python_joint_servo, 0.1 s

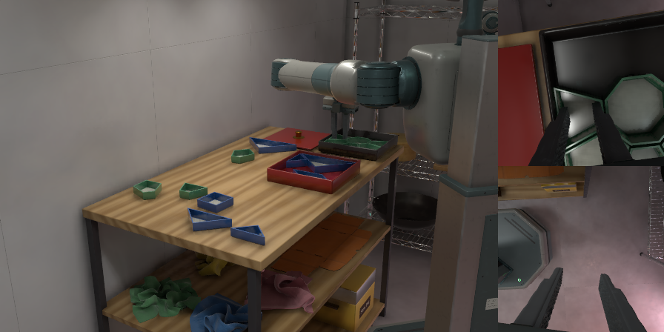R joints 125 65 -109 133 -71 89 32, 421 -320 227, 0 1 -100, 55 -84 0, 52. L joints 86 21 -95 80 -97 76 16, 712 73 33, 12 -6 -99, -70 -71 -4, 33. Torso joints 633. Base. Camera -1235 878 637, 92 -21 -33, -22 -97 -1
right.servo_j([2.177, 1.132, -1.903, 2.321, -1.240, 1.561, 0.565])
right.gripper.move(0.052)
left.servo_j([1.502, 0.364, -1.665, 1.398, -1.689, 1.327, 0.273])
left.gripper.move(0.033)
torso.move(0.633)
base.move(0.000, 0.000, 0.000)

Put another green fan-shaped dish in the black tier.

left.servo_j([1.503, 0.363, -1.665, 1.401, -1.689, 1.328, 0.276])
left.gripper.move(0.023)
